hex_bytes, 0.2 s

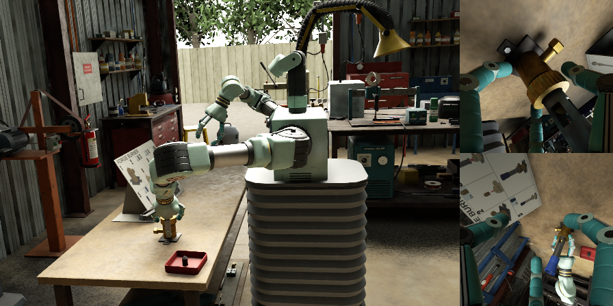R -127 328 1767, -53 84 -10, 51 22 -83, 80, tips 0 -48 147, 41 24 146, -42 24 146. L -254 585 1464, -8 82 56, -91 -28 29, 73, tips 0 45 147, 38 -22 147, -39 -23 147. Base. Camera 653, -1 22 97, 100 5 0

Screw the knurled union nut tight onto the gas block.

8008008008008008006F48008008008008008008008008007EC7D58046D38B360F7D9800800800800800800800800800800800800
